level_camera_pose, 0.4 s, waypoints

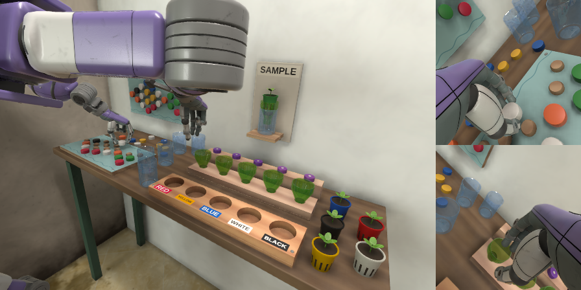R -73 222 663, 0 100 0, 32 0 95, 32, tips 15 23 124, 23 71 126, 6 70 125, -10 40 66. L -389 337 875, 0 100 1, -86 0 -52, 24, tips 15 -28 124, 24 -66 125, 6 -66 125, -10 -42 57. Base. Camera 1189, 1 36 93, 100 -4 0
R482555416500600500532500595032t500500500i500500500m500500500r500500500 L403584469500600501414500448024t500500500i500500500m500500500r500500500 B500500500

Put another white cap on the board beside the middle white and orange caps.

R482555416501600500532500595032 L399585464500600500410500456009t500490497i500505498m500505498
